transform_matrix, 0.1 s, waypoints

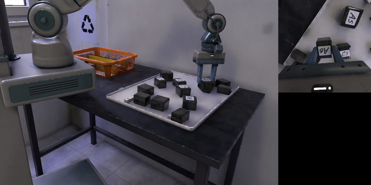R 564 -313 86, 0 0 -100, -88 48 0, 42. Base. Camera -158 -853 379, 54 75 -38, 82 -58 3
matrix: -0.476 -0.879 0.004 0.564 -0.879 0.476 -0.004 -0.313 0.001 -0.005 -1.000 0.086; gripper: 0.042
base: 0.000 0.000 0.000

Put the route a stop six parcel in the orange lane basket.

matrix: -0.564 -0.825 0.005 0.559 -0.825 0.564 -0.003 -0.236 0.000 -0.006 -1.000 0.133; gripper: 0.039
